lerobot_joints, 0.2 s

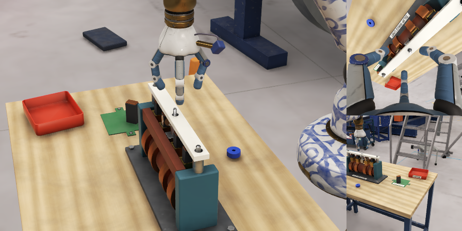R joints 5 25 14 68 -7 87 -4, 560 36 262, 1 -1 -100, 97 22 0, 74, tips 0 -45 147, 39 22 147, -39 22 147. Torso joints 496. Camera 897 1100 832, -25 -83 -50, -95 30 -1
{"j1.pos": 4.8, "j2.pos": 25.5, "j3.pos": 14.3, "j4.pos": 68.4, "j5.pos": -6.6, "j6.pos": 86.7, "j7.pos": -4.5, "grip.pos": 52, "thumb_x.pos": 0.0, "thumb_y.pos": -45.3, "thumb_z.pos": 146.6, "index_x.pos": 39.4, "index_y.pos": 22.4, "index_z.pos": 146.7, "middle_x.pos": -38.8, "middle_y.pos": 22.4, "middle_z.pos": 146.7, "t1.pos": 495.7}

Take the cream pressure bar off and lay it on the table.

{"j1.pos": 2.7, "j2.pos": 29.0, "j3.pos": 12.8, "j4.pos": 64.3, "j5.pos": -6.7, "j6.pos": 86.9, "j7.pos": 3.4, "grip.pos": 53, "thumb_x.pos": 0.0, "thumb_y.pos": -45.5, "thumb_z.pos": 146.7, "index_x.pos": 39.7, "index_y.pos": 22.5, "index_z.pos": 146.7, "middle_x.pos": -39.1, "middle_y.pos": 22.5, "middle_z.pos": 146.7, "t1.pos": 495.7}
